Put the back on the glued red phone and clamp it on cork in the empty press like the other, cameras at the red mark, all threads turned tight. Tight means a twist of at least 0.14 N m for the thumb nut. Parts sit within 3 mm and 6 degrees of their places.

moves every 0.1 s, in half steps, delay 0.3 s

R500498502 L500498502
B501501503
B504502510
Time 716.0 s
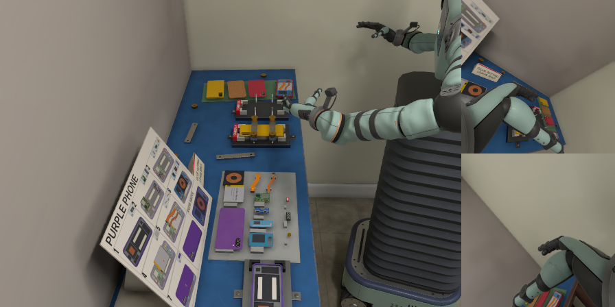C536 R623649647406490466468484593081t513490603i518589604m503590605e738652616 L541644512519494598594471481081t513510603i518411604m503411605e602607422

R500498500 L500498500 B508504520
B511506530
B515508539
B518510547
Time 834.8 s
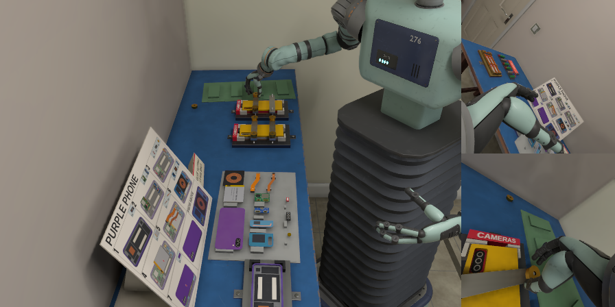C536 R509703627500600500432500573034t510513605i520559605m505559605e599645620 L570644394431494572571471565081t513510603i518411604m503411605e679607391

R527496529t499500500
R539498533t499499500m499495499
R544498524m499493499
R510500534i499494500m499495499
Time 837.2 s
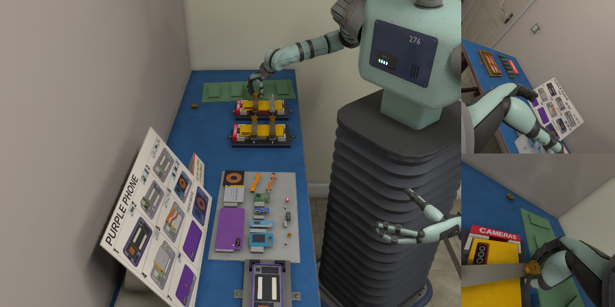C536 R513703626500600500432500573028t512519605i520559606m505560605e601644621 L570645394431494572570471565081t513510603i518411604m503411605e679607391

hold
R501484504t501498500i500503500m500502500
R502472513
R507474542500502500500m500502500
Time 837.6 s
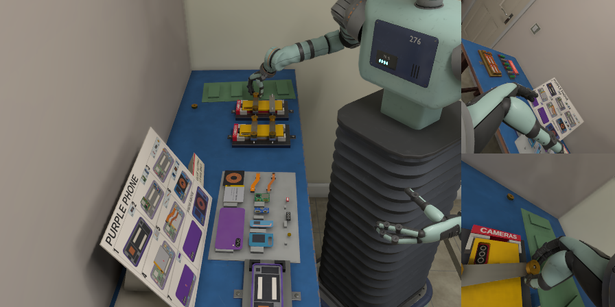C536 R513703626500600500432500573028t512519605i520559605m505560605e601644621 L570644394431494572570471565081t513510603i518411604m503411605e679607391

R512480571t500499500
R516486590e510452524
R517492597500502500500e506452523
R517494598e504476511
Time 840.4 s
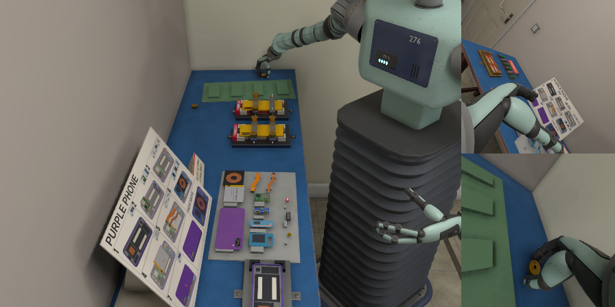C536 R525713691500600500435500576033t513517605i520562605m505562605e587637627 L570644394431494572570471565081t513510603i518411604m503411605e679607391

Rt500506500i500494500m500495500
Rt500505500i500494500m500495500
Rt500503499i500498499m500499499
Rt500507498i500496499m500497499
Rt501511497i499495498m500495498
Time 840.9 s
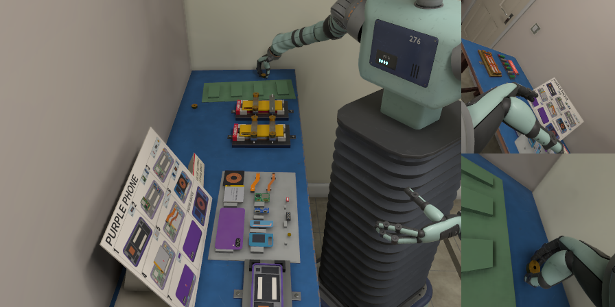C536 R525713691500600500435500576022t513521605i520555606m505556606e587637627 L570644394431494572570471565081t513510603i518411604m503411605e679607391

Rt501512497
R498490498i499494498m500494498
R499476494
R502460480
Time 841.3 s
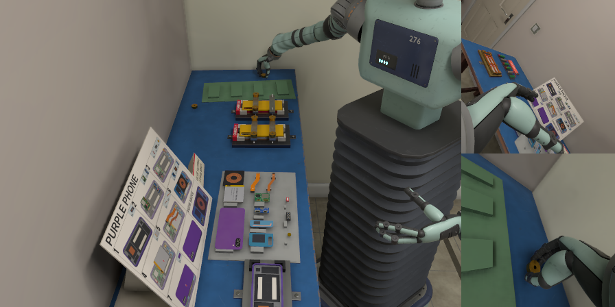C536 R525713691500600500435500576019t513522604i520554605m505555605e587637627 L570644394431494572570471565081t513510603i518411604m503411605e679607391

R501446458
R502448431500498500500
R504458409e567494488
R504470399
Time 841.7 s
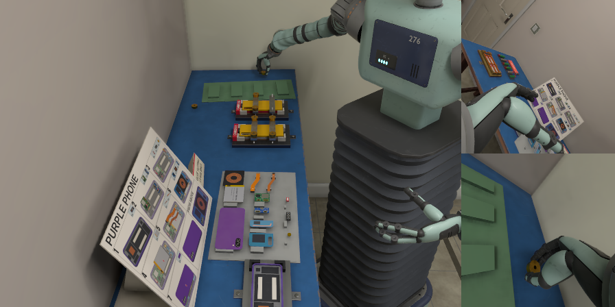C536 R525707687500600500435500576019t513522604i520554605m505554605e591634628 L570644394431494572570471565081t513510603i518411604m503411605e679607391

R502480395
R501490392498498500500e544542459
R501496392e537552452
R501498391498498500500
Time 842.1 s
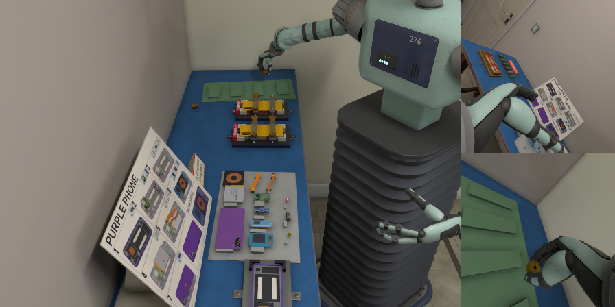C536 R526699668500600501434499575019t513522604i520554605m505554605e605632626 L570644394431494572570471565081t513510603i518411604m503411605e679607391

R501498391
R503498391498498500500
R503500393
R501500392
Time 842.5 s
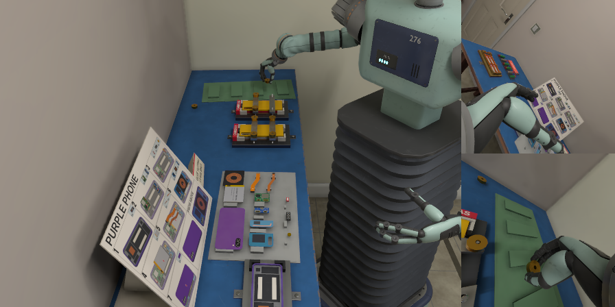C536 R526698644500600500433499574019t513522604i520554605m505554605e614641617 L570644394431494572570471565081t513510603i518411604m503411605e679607391

R501500392
R500500396498498500500e501538458
R501498403e497526473
R502498421e493516484
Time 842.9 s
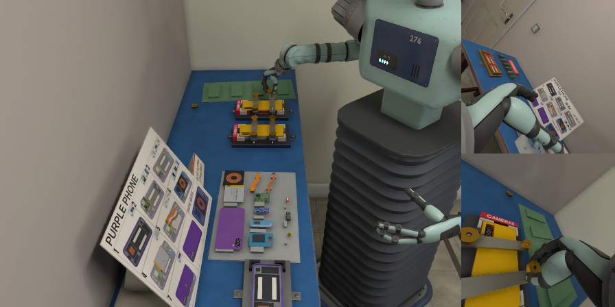C536 R527698620499600500433499574019t513522604i520554605m505554605e617650607 L570644394431494572570471565081t513510603i518411604m503411605e679607391

R500500443e491510492
R500500467e492504501
Rt502512497
hold
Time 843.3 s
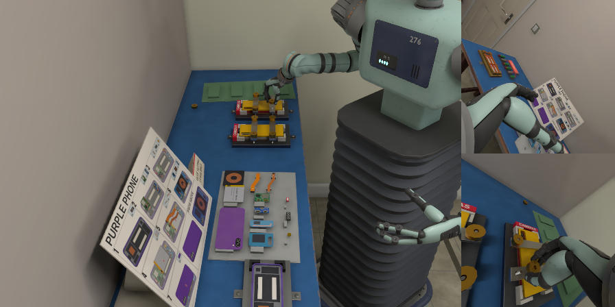C536 R527698601499600500432499574019t513522604i520554605m505554605e617656600 L570645393431494572570471565081t513510603i518411604m503411605e679607391

hold
hold
hold
hold
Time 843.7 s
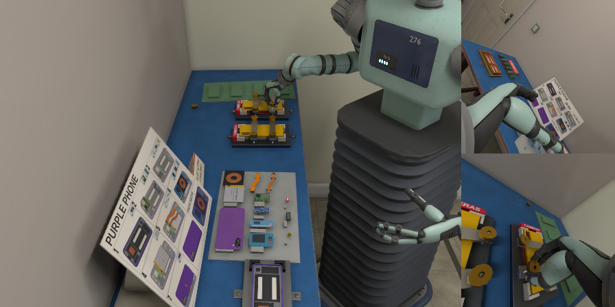C536 R527698598499600500432500574019t513522605i520554605m505554605e616657600 L570645393431494572570471565081t513510603i518411604m503411605e679607391

R500500502
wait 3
R498504502500498498500
R498512502502498498500
R498516502
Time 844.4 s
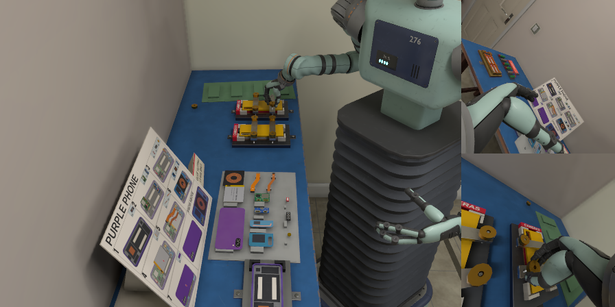C536 R527699598500600500432500574019t513522605i520554605m505554605e616657600 L570645393431494572570471565081t513510603i518411604m503411605e679607391

R500514500
R500508500
hold
hold
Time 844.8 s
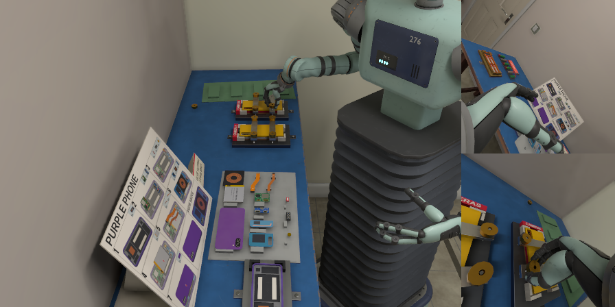C536 R527701598500600501432500573019t513522605i520554605m505554605e616657600 L570645393431494572570471565081t513510603i518411604m503411605e679607391

Rt501509498i499495499m500496499
Rt500503500i500498500m500499500
Rt500499500i500501500m500501500
Rt500499500i500501500m500501500
Rt500498500i500502500m500502500
Rt500498500i500502500m500502500
Rt500497500i500503500m500503500
Rt500498500m500503500
R502498500t500499500
R526496501498502500500
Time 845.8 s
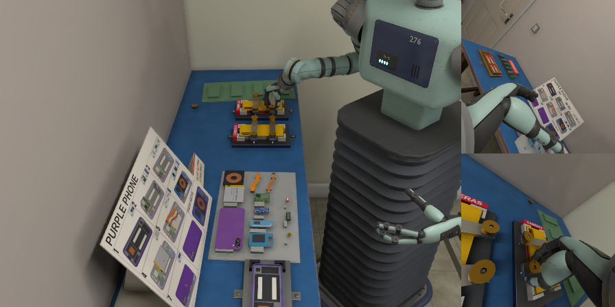C536 R527702598500600501432500573025t513519605i521557606m506558606e616657600 L570645393431494572570471565081t513510603i518411604m503411605e679607391

R542496505i499501500e538464513
R512498526e507470532
R472498542i498494499e472492534
R465498512e465514512
R473500471i500499500e472528487
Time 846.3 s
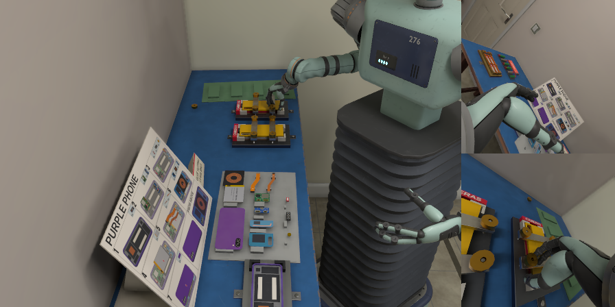C536 R532702599500600500432500574031t513519605i521565606m506560606e620653601 L570645393431494572570471565081t513510603i518411604m503411605e679607391

R463500467t500501500e463534481
R456498476e456534486
R489498468t504507499e487522479
R530500459t502506499e527504474
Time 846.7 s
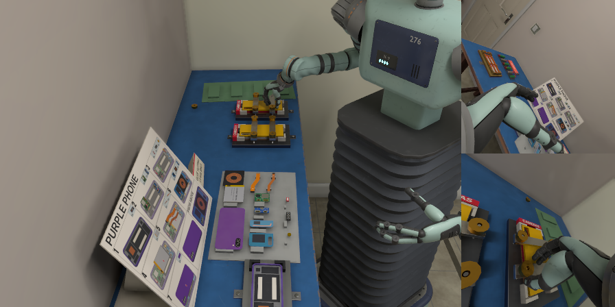C536 R527702601500600500432501574031t510516605i519559605m506560606e615655604 L570644394431494572571471565081t513510603i518411604m503411605e679607391

R534498492t500502500e533484496
R527498531t499500500e527470519
R536500535e537464519
R542498524m499494498e541464511
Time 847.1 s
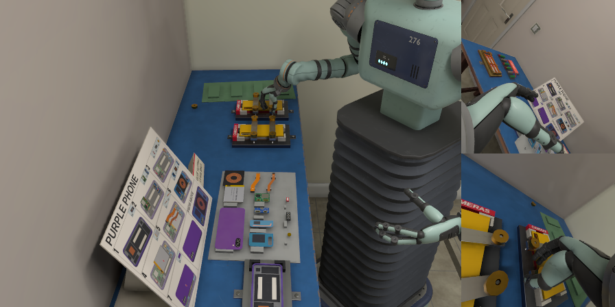C536 R525702593500600500432500574028t513519604i520559606m506560606e612659599 L570645393431494572570471565081t513510603i518411604m503411605e679607391

R510498534e511476520
R472498542i499492499m500499500e473494528
R464498510i500497499e466514508
R472500473i500500499e472530485
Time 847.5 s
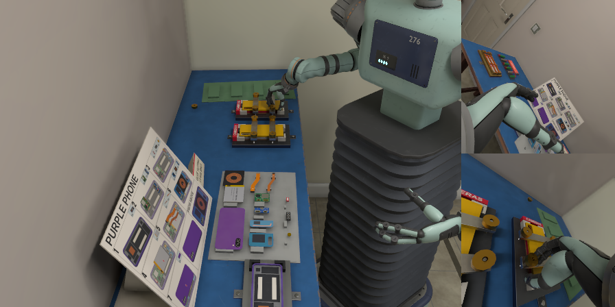C536 R532702599500600500432500573031t513520604i521566606m506560606e620652602 L570644394431494572570471565081t513510603i518411604m503411605e679607391

R463500467i500501500e464536484
R456498476t504502500e456534486
R489498468t505506500e487520479
R529500461e527504474
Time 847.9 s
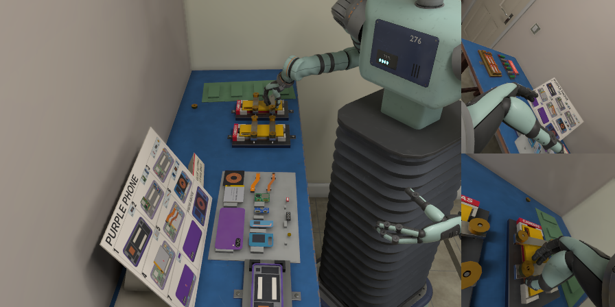C536 R527702601501600500432501573029t509517604i520558605m506559605e614654604 L570644394431494572571471565081t513510603i518411604m503411605e679607391

R534498492t501501500e534486494
R527498529t499500500e527470519
R536500535e537462521
R544498526m499494498e543464512
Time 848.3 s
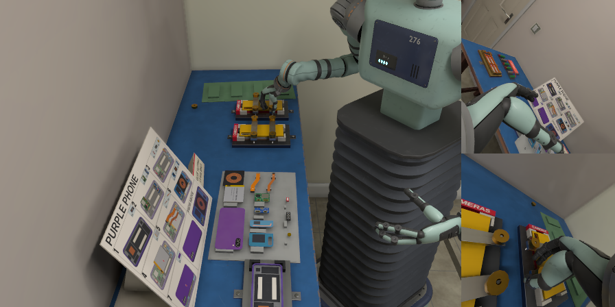C536 R525703593500600500432500574028t513519605i520560605m506559606e612659600 L570645393431494572570471565081t513510603i518411604m503411605e679607391

R510498534m499495498e511478520
R470500541i499492499m500499499e473496528
R464498510i500497500m500501500e466514508
R472498473i500499500e474528485
